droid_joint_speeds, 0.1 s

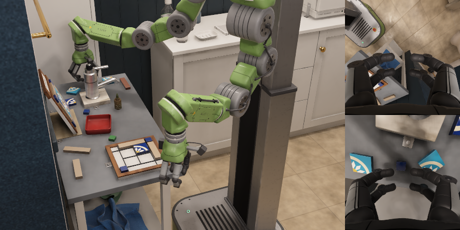R joints 39 23 28 45 139 119 87, 494 -529 38, 0 0 -100, 97 23 0, 30, tips 18 -23 130, 18 23 131, -18 22 131, -18 -22 131. L joints 30 -24 71 71 105 165 -54, 397 379 139, 0 -1 -100, 63 78 -1, 30, tips 18 23 130, 18 -23 130, -18 -23 131, -18 23 130. Torso joints 735. Base. Camera 771 1377 1049, -29 -79 -54, -94 35 -1

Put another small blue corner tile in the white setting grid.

[0.04, 0.02, -0.15, 0.05, 0.06, -0.11, 0.55, 0.77, 0.000, 0.000, 0.000, 0.000, 0.000, 0.000, 0.000, 0.000, 0.000, 0.000, 0.000, 0.000, -0.01, 0.01, 0.00, 0.00, 0.00, 0.00, 0.00, 0.77, 0.000, 0.000, 0.000, 0.000, 0.000, 0.000, 0.000, 0.000, 0.000, 0.000, 0.000, 0.000, 0.000, 0.000, 0.000, 0.00]
